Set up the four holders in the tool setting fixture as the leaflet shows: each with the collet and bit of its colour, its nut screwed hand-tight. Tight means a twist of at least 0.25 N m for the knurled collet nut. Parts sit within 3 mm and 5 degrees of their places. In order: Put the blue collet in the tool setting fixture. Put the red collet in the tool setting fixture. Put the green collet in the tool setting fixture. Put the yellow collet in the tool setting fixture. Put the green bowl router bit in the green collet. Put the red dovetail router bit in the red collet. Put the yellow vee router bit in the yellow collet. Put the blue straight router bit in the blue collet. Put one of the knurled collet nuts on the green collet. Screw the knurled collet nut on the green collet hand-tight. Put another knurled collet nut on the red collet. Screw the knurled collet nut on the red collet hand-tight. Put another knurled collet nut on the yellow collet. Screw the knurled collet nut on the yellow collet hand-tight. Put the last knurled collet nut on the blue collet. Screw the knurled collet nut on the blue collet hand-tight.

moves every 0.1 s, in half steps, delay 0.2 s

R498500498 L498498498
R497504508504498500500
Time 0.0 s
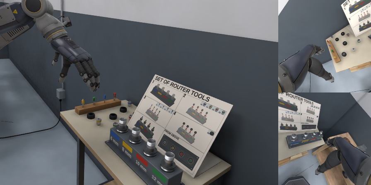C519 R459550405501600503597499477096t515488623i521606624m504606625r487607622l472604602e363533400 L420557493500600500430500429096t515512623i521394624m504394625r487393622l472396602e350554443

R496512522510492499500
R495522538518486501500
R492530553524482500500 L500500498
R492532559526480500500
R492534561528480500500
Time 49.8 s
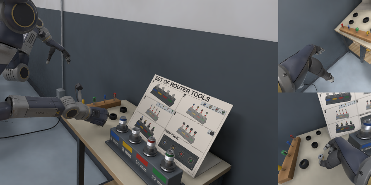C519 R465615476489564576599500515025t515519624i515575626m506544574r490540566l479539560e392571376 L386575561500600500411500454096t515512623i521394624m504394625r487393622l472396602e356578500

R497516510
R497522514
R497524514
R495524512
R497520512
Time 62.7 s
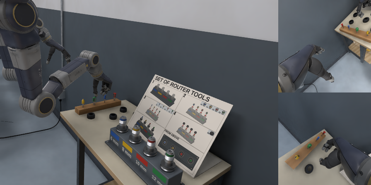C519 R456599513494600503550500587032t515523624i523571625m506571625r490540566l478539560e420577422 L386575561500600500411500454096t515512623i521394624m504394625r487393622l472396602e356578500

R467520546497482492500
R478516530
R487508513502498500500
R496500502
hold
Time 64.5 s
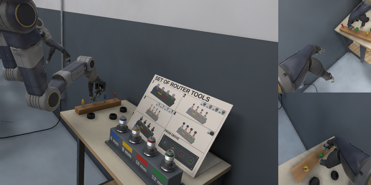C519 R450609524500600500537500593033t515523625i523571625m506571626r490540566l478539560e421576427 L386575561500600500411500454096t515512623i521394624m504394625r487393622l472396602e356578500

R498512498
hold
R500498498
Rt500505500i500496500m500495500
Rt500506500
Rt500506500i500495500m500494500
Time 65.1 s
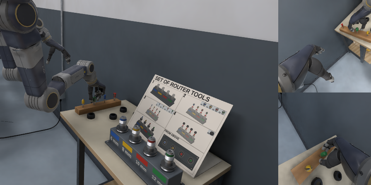C519 R449613524500600500537500593033t515523625i523571625m506571626r490540566l478539560e421576426 L386575561500600500411500454096t515512623i521394624m504394625r487393622l472396602e356578500

Rt500505500i500495500m500494500
Rt500505500i500495500m500494500
Rt500504500i500495500m500494500
Rt500505500i500495500m500494500
Rt500500499i500495500m500499500
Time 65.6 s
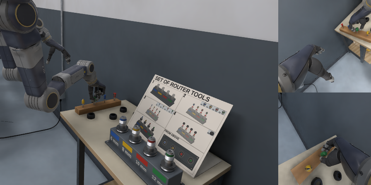C519 R449613524500600500537500593015t515532625i523563625m506561626r490540566l478539560e421576426 L386575561500600500411500454096t515512623i521394624m504394625r487393622l472396602e356578500

Rt500504499i500499500m500497499
Rt501511496i499497498m500495497r500500498l501500498
Rt501515496i499496498m500493497r500500497l501500497
Ri499495498r500500497
Rr500500497l501500497
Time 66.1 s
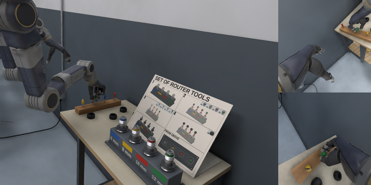C519 R449613524500600500537500593011t516533624i523560625m506559626r490540565l479539559e421576426 L386575561500600500411500454096t515512623i521394624m504394625r487393622l472396602e356578500

Rt500512496i499494498r500500497
Rm499493497r500500497l500500498
Rr500500497l500500498
hold
Rr500501497l500501498
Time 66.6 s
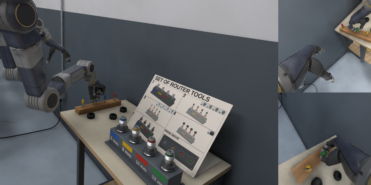C519 R449613524500600500537500593011t515534624i523560625m506559626r490540560l479539554e421576426 L386575561500600500411500454096t515512623i521394624m504394625r487393622l472396602e356578500

hold
R500494498
R500476498t501512497r499501499l500501498
R504456494500502500500
R518446475500508500500
R537444451500516500500t501513496r500501499l500501500
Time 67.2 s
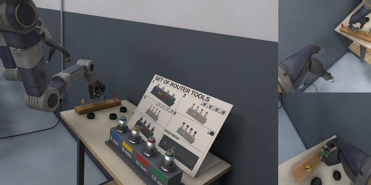C519 R449610524500600500537500593011t515534624i523560625m506559626r490541557l478541552e421576426 L386575561500600500411500454096t515512623i521394624m504394625r487393622l472396602e356578500

R551454430500520500500t501514495i499493498m500492496l500501500
R559464420500520500500t501516495i499492498m500491496r500501499
R562470416500520500500t501517494i499492497
R564472415498520500500
R564474413498518500500
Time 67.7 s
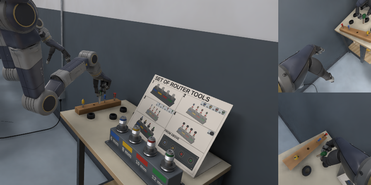C519 R462597508500600501551499586010t515534624i524560625m506559626r490542556l478542551e420578420 L386575561500600500411500454096t515512623i521394624m504394625r487393622l472396602e356578500

R564474415500518500500
R564474415500518500500
R562472414498518500500
R562474414498518500500
R564474415500518500500
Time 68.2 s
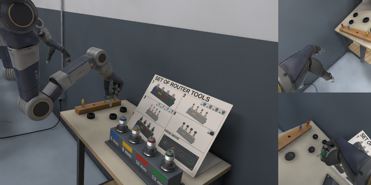C519 R480590485500600500566500575010t515534624i524560625m506559626r490543556l478542551e419579416 L386575561500600500411500454096t515512623i521394624m504394625r487393622l472396602e356578500

R564474415500518500500
R562474414500518500500e519496517
R562476414500518500500
R562476414498518500500
R560478412498518498500
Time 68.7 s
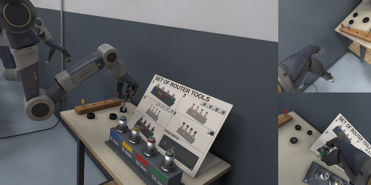C519 R498584462500600501578500563010t515534624i524560625m506559626r490543556l478542551e424578418 L386575561500600500411500454096t515512623i521394624m504394625r487393622l472396602e356578500

R558478410500518498500
R558480408500518500500
R556482408500518500500
R554486406500520500500
R552488404498520498500
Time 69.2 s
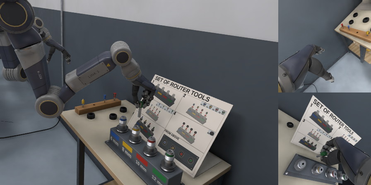C519 R514578437500600500587500549010t515534624i524560625m506559626r490543556l478542551e435574420 L386575561500600500411500454096t515512623i521394624m504394625r487393622l472396602e356578500

R550490404498520498500
R546492405500520500500
R543498403500520500500
R542502405500520498500
R534504417500520498500
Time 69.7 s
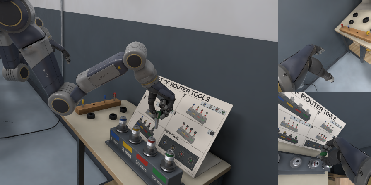C519 R529576411499600500595500531010t515534624i524560625m506559626r490543556l478542551e448569417 L386575561500600500411500454096t515512623i521394624m504394625r487393622l472396602e356578500

R525508432498518498500t502516494
R515514453498514498500
R508518473500510500500
R503512488
hold
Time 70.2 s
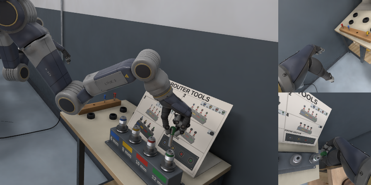C519 R537579392500600500599500516010t516534624i524560625m506559626r490543556l478542551e452567414 L386575561500600500411500454096t515512623i521394624m504394625r487393622l472396602e356578500

hold
hold
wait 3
R496498502
R494498502
hold
